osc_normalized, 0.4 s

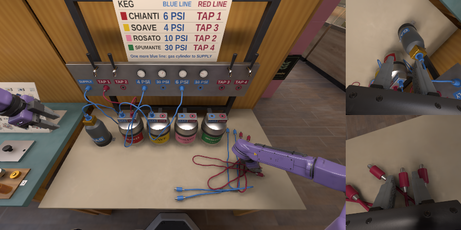R 405 -450 26, -8 -64 -76, -99 12 0, 34. L 456 477 330, 31 -14 -94, 90 37 24, 38. Base. Head 1 48. Camera 129 1 739, 67 1 -74, 1 -100 0

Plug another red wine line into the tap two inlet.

[0.000, 0.001, 0.002, 0.013, 0.000, -0.001, 1.00, 0.000, 0.000, 0.000, 0.000, 0.000, 0.000, 0.18, 0.000, 0.000, 0.000, 0.000, 0.000]
